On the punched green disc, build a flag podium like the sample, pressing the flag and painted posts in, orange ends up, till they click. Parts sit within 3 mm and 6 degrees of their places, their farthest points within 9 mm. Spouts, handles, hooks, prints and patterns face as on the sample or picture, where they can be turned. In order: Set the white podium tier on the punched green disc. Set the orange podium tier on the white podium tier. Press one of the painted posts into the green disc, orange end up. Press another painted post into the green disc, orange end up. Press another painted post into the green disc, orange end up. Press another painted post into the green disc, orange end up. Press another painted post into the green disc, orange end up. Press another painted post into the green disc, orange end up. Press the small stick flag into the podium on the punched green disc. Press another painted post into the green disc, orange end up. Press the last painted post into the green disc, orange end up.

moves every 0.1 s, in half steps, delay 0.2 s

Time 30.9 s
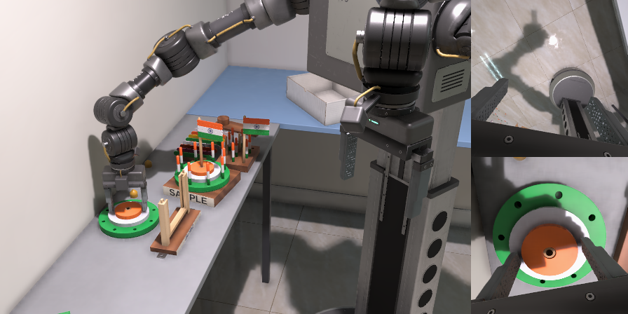C528 R415717580500600500600500498085e453616614 L540603412500600500444500583110e601521420

R500478500
hold
hold
R502498500500500500460
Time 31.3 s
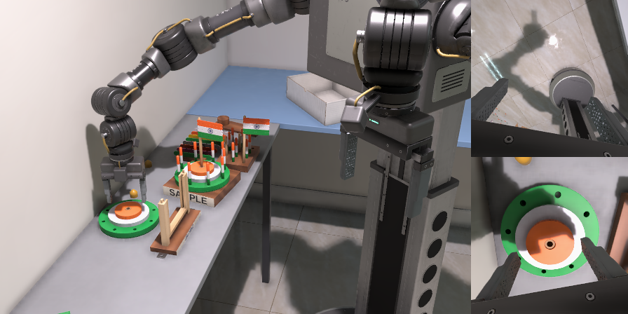C528 R415710580500600500600500498085e452612618 L540603412500600500444500583110e601522420

R503486504500506500460
R506472509502516500460
R513456528502534500460
R526446550504550499460
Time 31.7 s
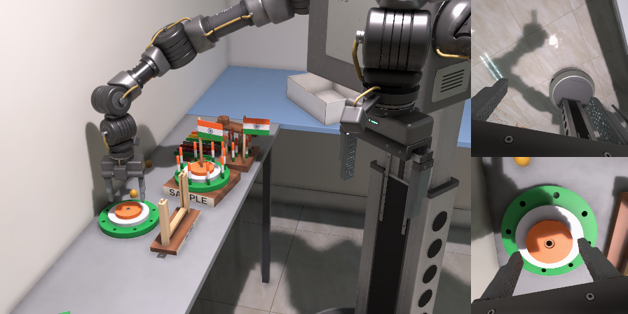C528 R415709580500600500600500495069e452612619 L540603412500600500444500583110e601522420

R535446569504562497472
R541454576506568497500e509462580
R543466577506570497500e505448572
R542474573503570495500e509450568
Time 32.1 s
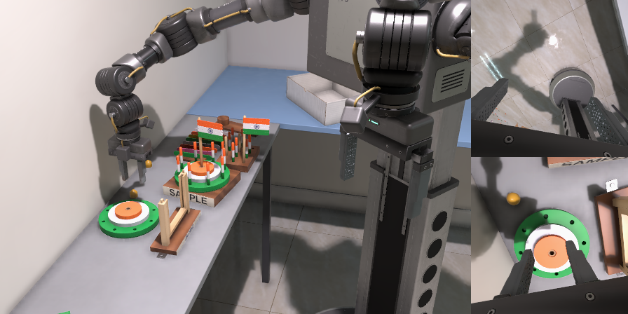C528 R421698591501600502591500459038e453607631 L540603412500600500444500583110e601522420

R542478571503572493500e519468568
R541480568503572493500
R541480566503572493500
R542480561503572493500
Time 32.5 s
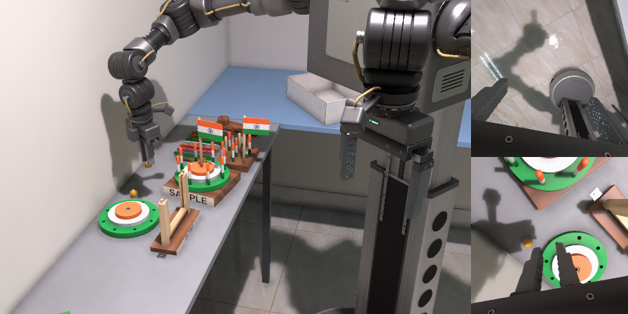C528 R429693606506600504560500420020e455598647 L540604412500600500444500583110e601522420

R544480559503572493500
R545482555501570494500
R544482553501570494500
R546482550499572494500
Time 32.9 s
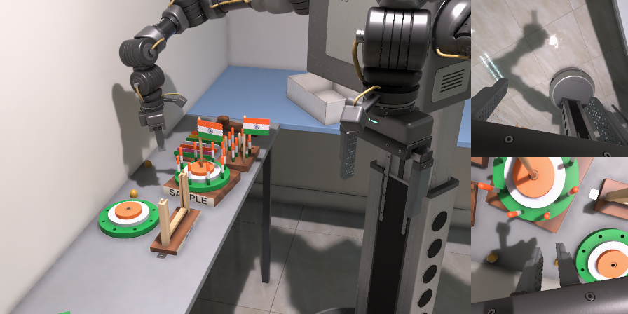C528 R438688619511599501512500401020e461594660 L540603412500600500444500583110e601522420

R548482548499572494500
R550480548497570494500
R549480546497570494500
R551480545497570494500
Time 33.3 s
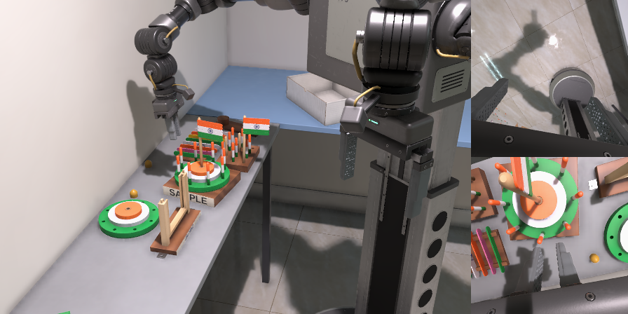C528 R448685629514599494462500408020e470588672 L540603412500600500444500583110e601522420

R553480543497572494500
R555480543495570497500
R557484542495570497500
R559488544493570497500
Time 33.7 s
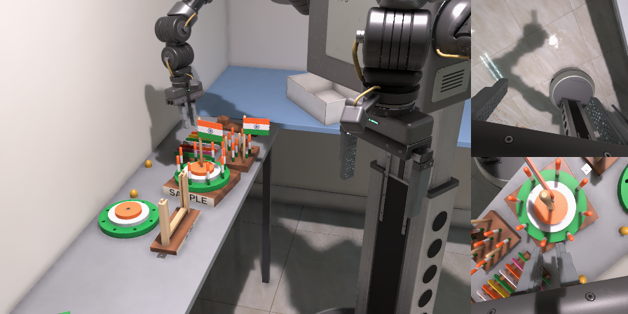C528 R458681638512598485421500439020e481576683 L540603412500600500444500583110e601522420

R562496547493572497500
R562510547494572499500
R555534543494570499500e529484513
R548556538494568501500
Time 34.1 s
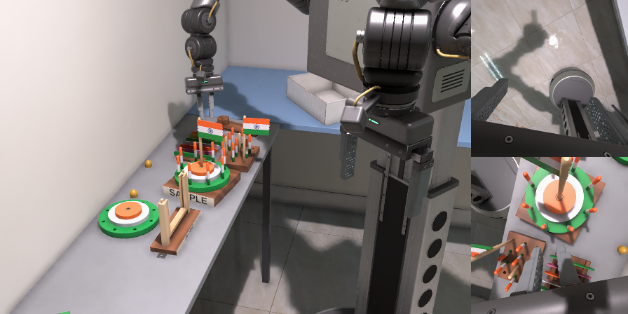C528 R471679648503597478401500486020e492562690 L540603412500600500444500583110e601522420

R532574529494564501500
R518580519496556501500
R508568509498540500500
R500544502498524502500
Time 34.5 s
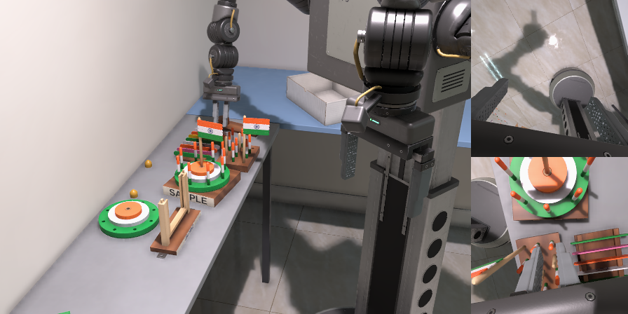C528 R480691655492596475406500533020e494563691 L541603412500600500444500583110e601522420

R500520500
hold
hold
hold
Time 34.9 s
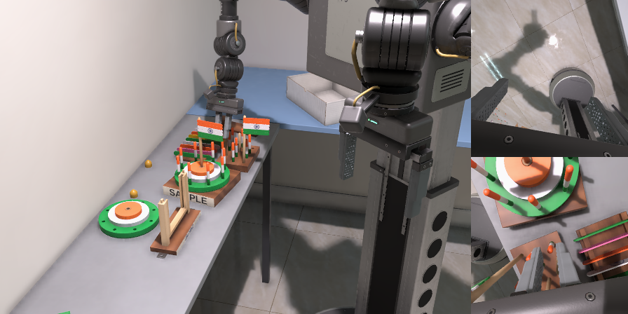C528 R480700656487596475412500547020e489572689 L540603412500600500444500583110e601522420

R498508498
R498518498
R500532498
R502540498
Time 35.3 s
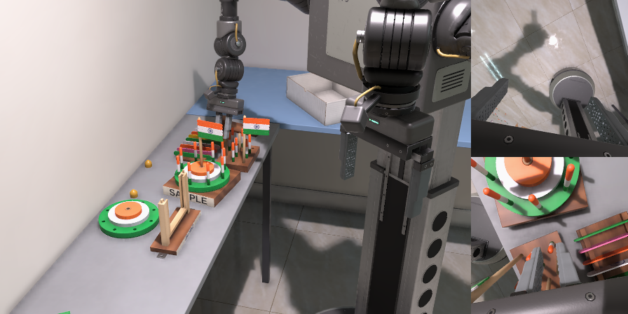C528 R480701656487596475412500547020e489572689 L540603412500600500444500583110e601522420

R500536498
R500524500
R500512502
hold
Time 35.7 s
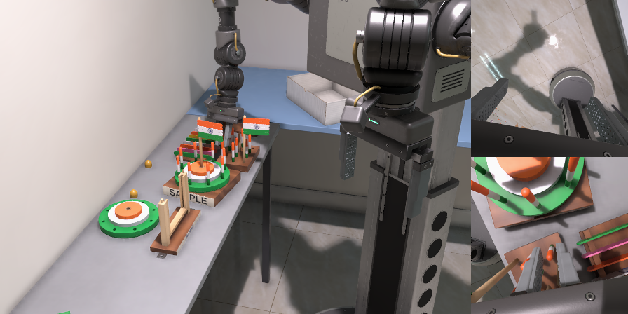C528 R480708655487596475412500547020e486579686 L540603412500600500444500583110e601522420

hold
hold
R500500498500500500480
hold
hold
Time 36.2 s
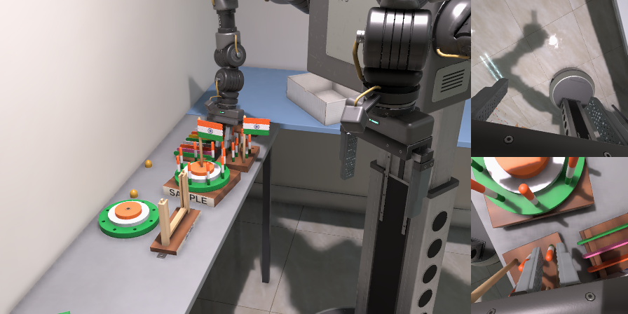C528 R480709656487596475412500547020e485580686 L540603412500600500444500583110e601522420

hold
hold
hold
R500498500
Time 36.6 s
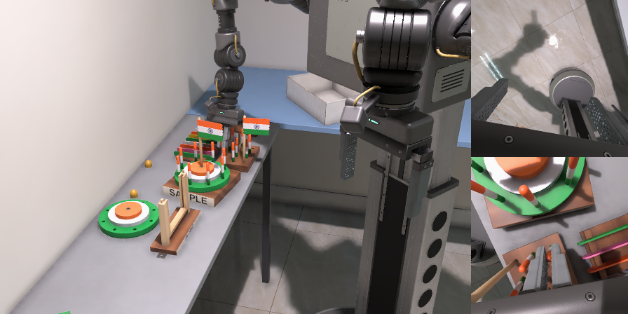C528 R480709655487596475412500547008e485580686 L540603412500600500444500583110e601522420

R500490500
R500480500
R500464502
R496452501
R477440494
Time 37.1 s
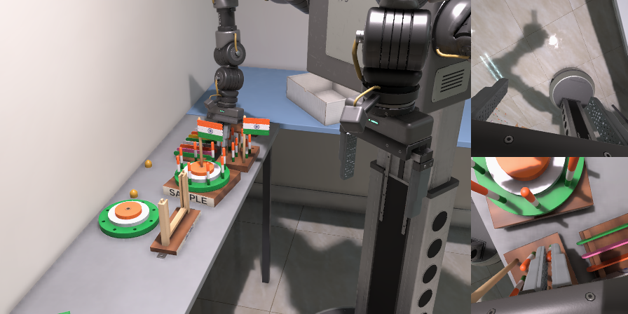C528 R480707655487596475412500547008e486578687 L540603412500600500444500583110e601522420

R453438488
R424444484
R405458481
R394474477
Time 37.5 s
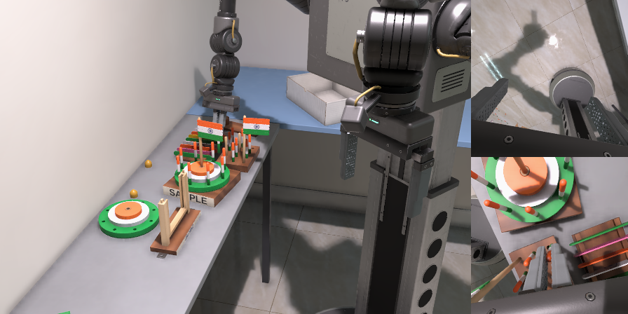C528 R476695654487596475412500547008e491568690 L541603412500600500444500583110e601522420

R393484473
R395488461
R401492449
R410496433
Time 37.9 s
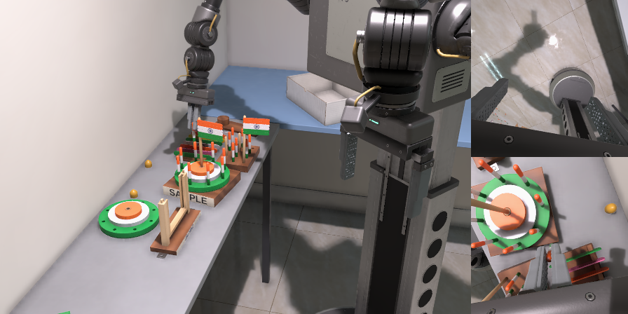C528 R455689650487596475412500547008e489569689 L540603412500600500444500583110e601522420

R424502421
R438506408
R451510401
R462512395e445544443
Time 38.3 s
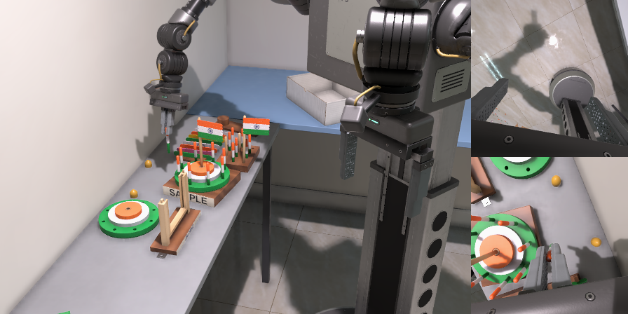C528 R436688637487596475412500547008e480578683 L540603412500600500444500583110e601522420

R472514395
R471512391
R474514393
R468512394
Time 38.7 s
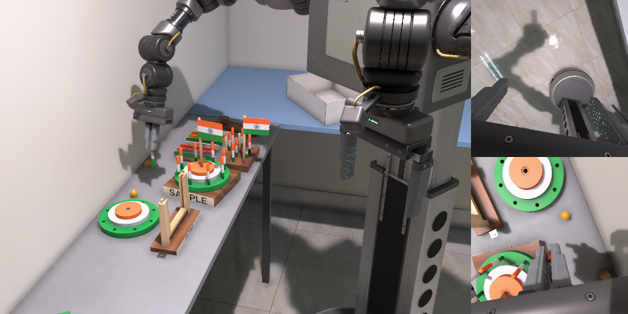C528 R427690616487596475412500547008e469588671 L540603412500600500444500583110e601522420

R466510394
R462508393
R458508396
R454508397
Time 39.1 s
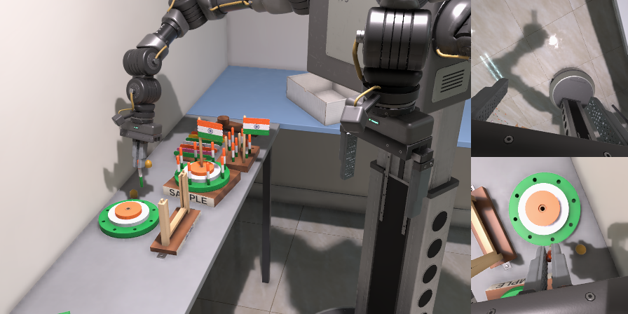C528 R421693593487596475412500547008e459596656 L540603412500600500444500583110e601522420

R455510401
R459520414
R467532431
R478534457e492516438
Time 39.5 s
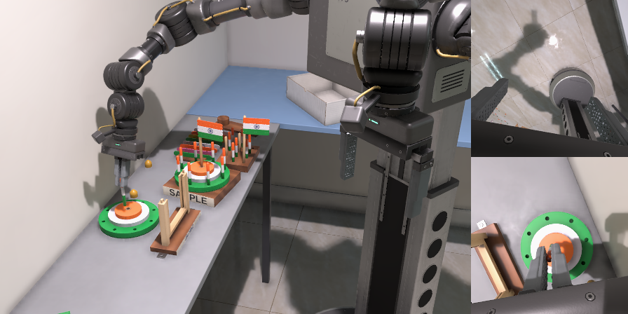C528 R412695572487596475412501547008e452602635 L540603412500600500444500583110e601522420

R490528481
R498516498
hold
hold
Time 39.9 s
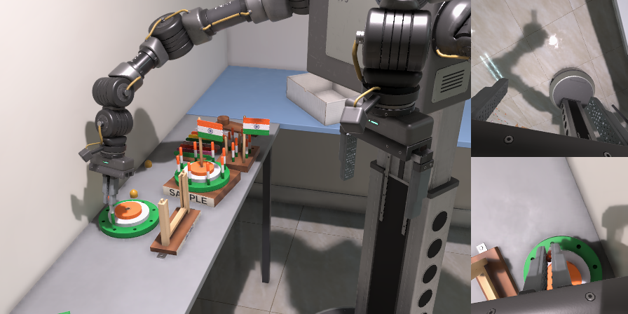C528 R407701562487596475412500547008e450606622 L540603412500600500444500583110e601522420

hold
hold
R500504498
R500508498
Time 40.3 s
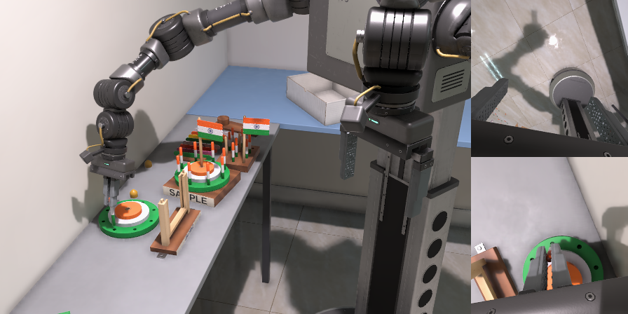C528 R407702562487596475412500547008e450607622 L540603412500600500444500583110e601522420

R500512500
R500512502
R500512500
R500510500
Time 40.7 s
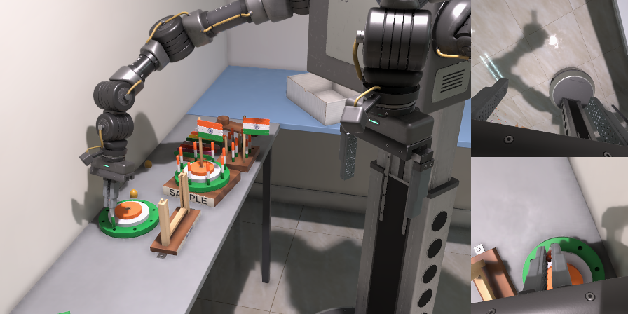C528 R407704562487596475412500547008e450607621 L540603412500600500444500583110e601522420

R500510500
R500510500
R500510500
R500510500
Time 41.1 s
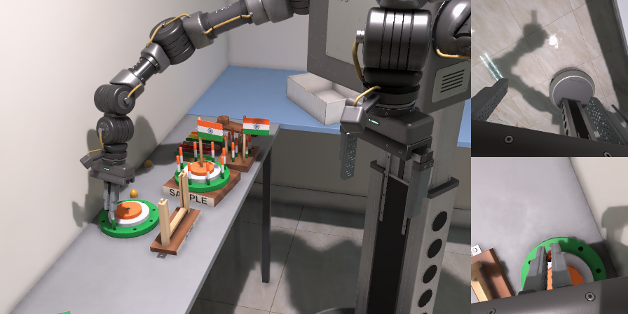C528 R407706562487596475412500547008e451609620 L540603412500600500444500583110e601522420

R500510500
R500510500
R500510500
R500510500
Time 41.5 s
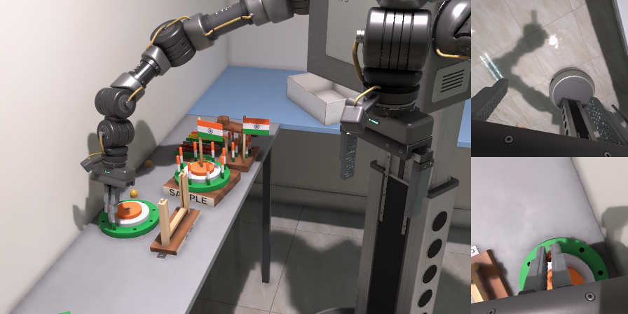C528 R407708562487596475412500547008e451610619 L540603412500600500444500583110e601522420

R500516500
R500520500
R500524500
R500528500
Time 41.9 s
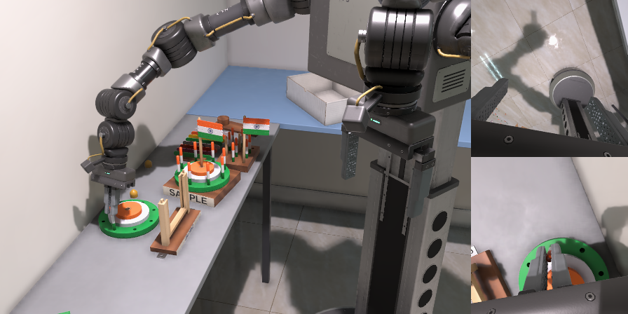C528 R407709562487596475412500547008e451611618 L541603412500600500444500583110e601522420

R496504501
R498504500
hold
hold
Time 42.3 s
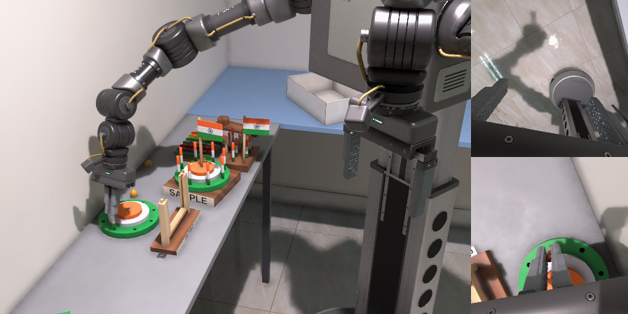C528 R407709562487596475412500547008e451611618 L541603412500600500444500583110e601522420

hold
hold
hold
R502508500
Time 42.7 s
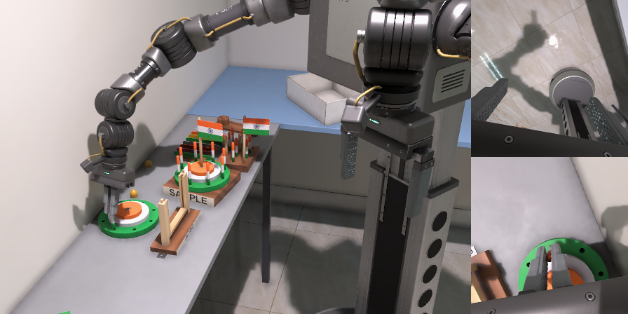C528 R407709562487596475412500547008e451611618 L541603412500600500444500583110e601522420

R502512500
R502516500
R502520500
R502524500
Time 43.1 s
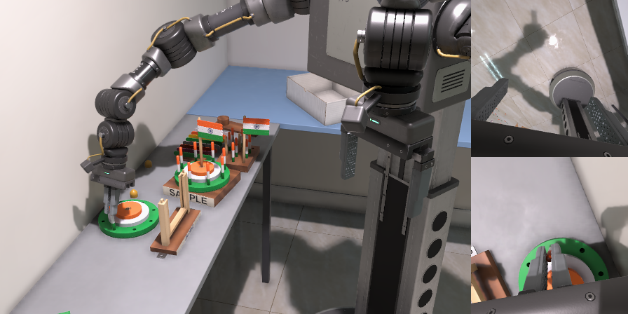C528 R407709562487596475412500547008e451611618 L541603412500600500444500583110e601522420

R502528500
R502532500
R502536500
R502540500
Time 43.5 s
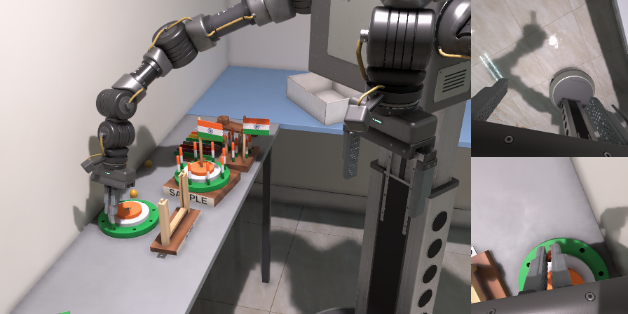C528 R407709562486596475412499547008e451611618 L541603412500600500444500583110e601522420

R494506499
hold
hold
hold
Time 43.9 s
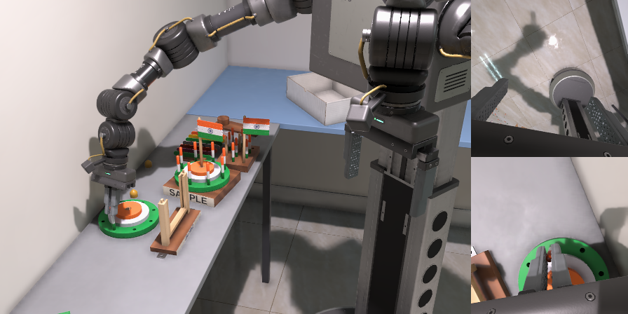C528 R407709562486596476412499547008e451611618 L542603412500600500444500583110e601522420

hold
hold
R498502500
hold
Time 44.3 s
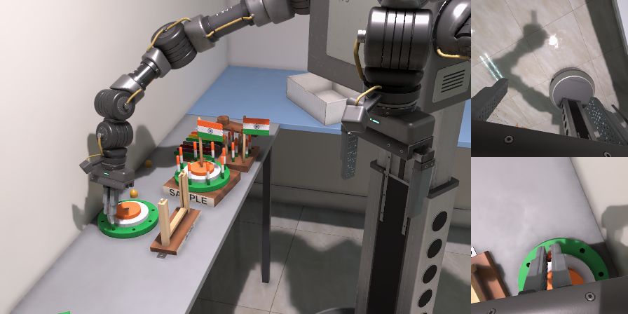C528 R406709562487596475412500547008e451611617 L541603412500600500444500583110e601522420

hold
hold
R500502500500500500513
hold
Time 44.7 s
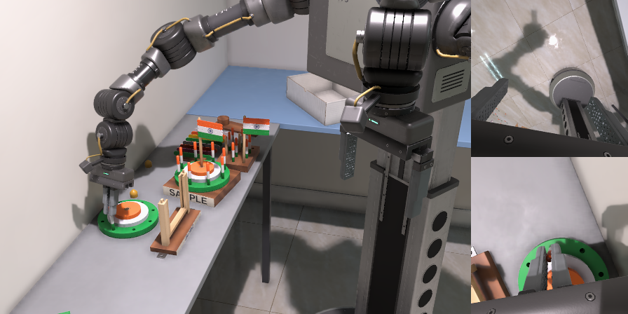C528 R406709562487596475412501547008e451611618 L540603412500600500444500583110e601522420

hold
hold
hold
R500492500500500502500
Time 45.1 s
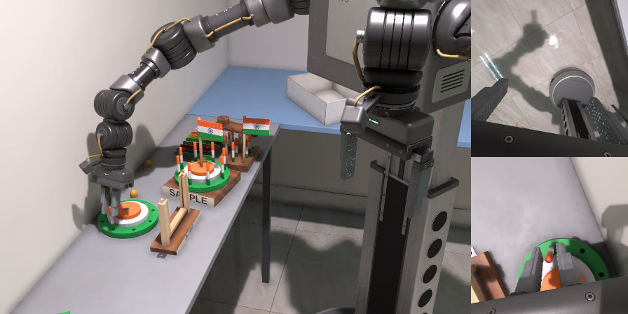C528 R406709562487596475412501547021e451611617 L540603412500600500444500583110e601522420

R500482500
R501462504
R504438509
R511424528
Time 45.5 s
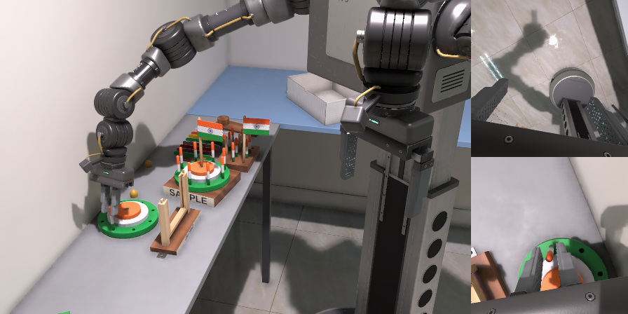C528 R406708562487596475412500547021e451610618 L540603412500600500444500583110e601522420

R523426555
R532442582
R536458595
R542474602
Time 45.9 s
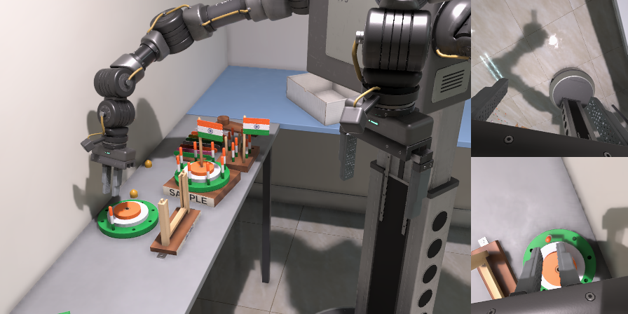C528 R408694567486596476412499547021e450603630 L540604412500600500444500583110e601522420

R542480602
R544486604
R544486602
R547486601
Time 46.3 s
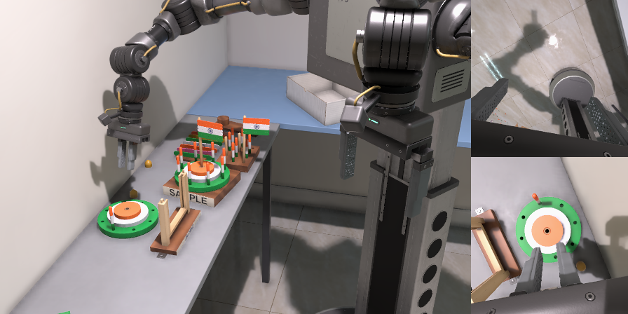C528 R416687588486596476412499547021e457596652 L540603412500600500444500583110e601522420

R553486600
R558488593
R564486590
R569486587
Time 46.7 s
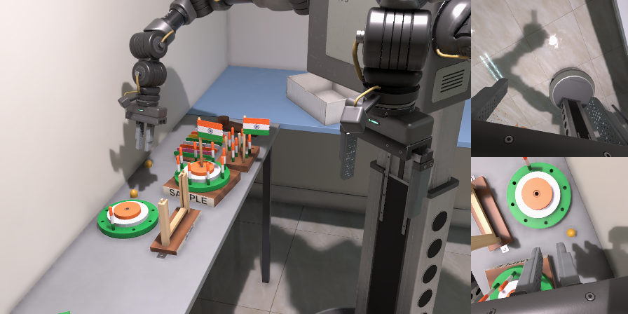C528 R426684609486596476412499547021e468588670 L540603412500600500444500583110e601522420

R575486584
R580486577
R585486574e563442543
R588486569e566444538
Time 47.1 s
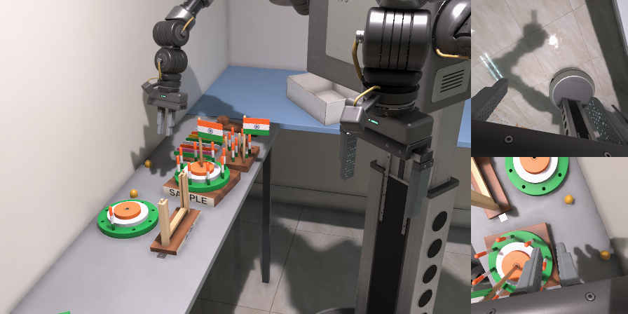C528 R441681627486596476412499547021e481577683 L540603412500600500444500583110e601522420

R591486562e565444533
R595488560e562446525
R597490559
R596498555
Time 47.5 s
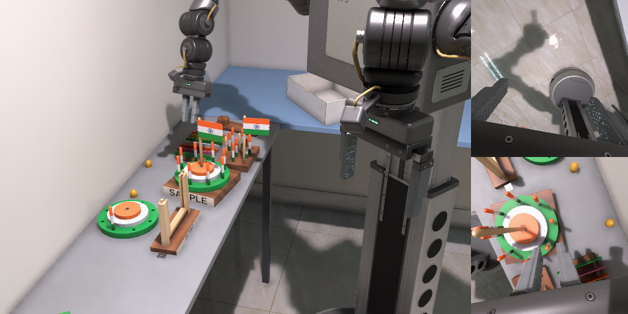C528 R459678642486596476412499547021e494564691 L540603412500600500444500583110e601522420

R596512555
R585538551
R571564544
R551582531
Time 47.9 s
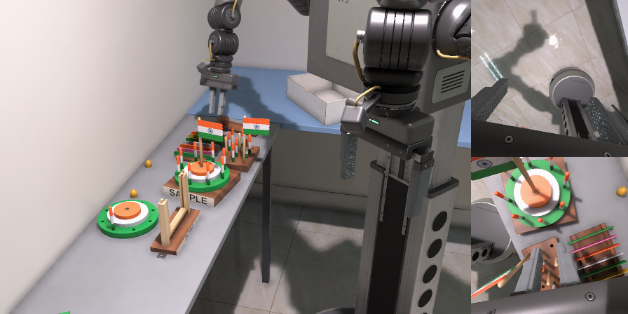C528 R479678654486596476412499547021e504555694 L541603412500600500444500583110e601522420

R530586519e438570483
R514574510e432568474
R507550503502502500500e449548475
R504528499
